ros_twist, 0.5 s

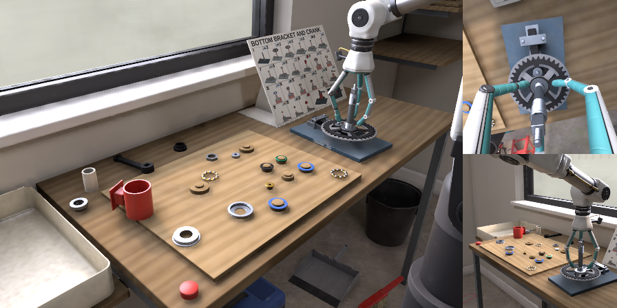R 393 -585 81, 0 0 -100, -78 -62 0, 56, tips 0 -33 200, 32 19 200, -29 16 199. Base. Camera 1 506 532, 54 -70 -46, -79 -61 0

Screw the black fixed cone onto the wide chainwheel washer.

twist: {linear: {x: 0.000, y: 0.001, z: 0.187}, angular: {x: 0.00, y: 0.00, z: 0.00}}
gripper: {position: 0.054}
thumb: {thumb_x: 0.000, thumb_y: 0.000, thumb_z: 0.000}
index: {index_x: -0.002, index_y: -0.002, index_z: 0.000}
middle: {middle_x: 0.000, middle_y: 0.000, middle_z: 0.000}
cmd_vel: {linear: {x: 0.000, y: 0.000}, angular: {z: 0.000}}
